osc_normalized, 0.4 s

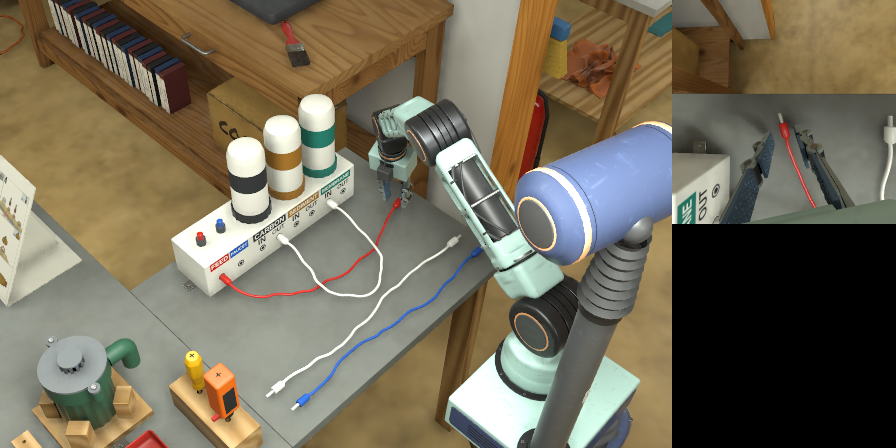R 594 -259 41, 6 -20 -98, -96 -27 -1, 36. Base. Camera -287 819 1422, 49 -48 -73, -71 -71 0

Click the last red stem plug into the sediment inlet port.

[-0.005, 0.006, -0.102, -0.010, -0.004, 0.016, 0.47, 0.000, 0.000, 0.000]
